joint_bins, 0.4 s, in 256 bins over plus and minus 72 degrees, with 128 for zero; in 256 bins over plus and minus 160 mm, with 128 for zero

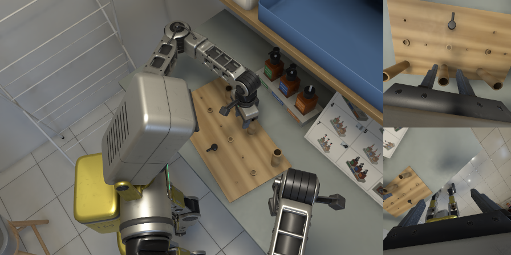R joints 128 38 -99 104 -58 97 -114, 379 -138 1209, 0 0 -100, 0 -100 0, 110. L joints 76 67 -83 120 87 -90 -111, 351 264 971, -9 -2 -100, -26 97 1, 45. Torso joints 469. Base. Camera 242 -325 2049, -6 48 -88, 98 -12 -13

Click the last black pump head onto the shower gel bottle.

128 128 128 128 128 128 128 255 109 133 117 158 95 142 164 103 128 128 128 128
